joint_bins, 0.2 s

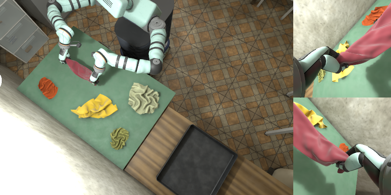R joints 115 59 -58 100 104 -112 100, 656 -115 132, 0 0 -100, 100 0 0, 0, tips 13 33 104, 14 46 105, 3 43 105. L joints 125 62 -72 100 105 -101 98, 655 113 131, 1 0 -100, -100 0 -1, 0, tips 16 -36 103, 19 -47 106, 5 -40 103. Torso joints 39. Base. Camera 795 593 1245, -20 -15 -97, -57 82 -1

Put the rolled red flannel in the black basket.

128 128 128 128 128 128 128 0 128 128 128 128 128 128 128 128 128 128 128 128 128 128 128 128 0 128 128 128 128 128 128 128 128 128 128 128 131 128
